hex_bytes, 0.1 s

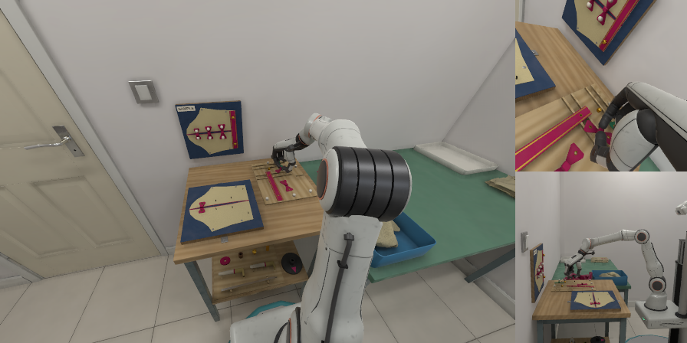R 118 498 687, -1 100 0, -59 -1 81, 0, tips 24 52 153, 26 80 156, 10 64 89, -14 59 80, -31 59 72. Base. Head -14 37. Camera 553, 0 60 80, 100 0 0

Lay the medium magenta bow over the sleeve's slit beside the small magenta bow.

93F8227AF80A7FE703FFF8008008008008008008008008008018127F8800800800800800800800800
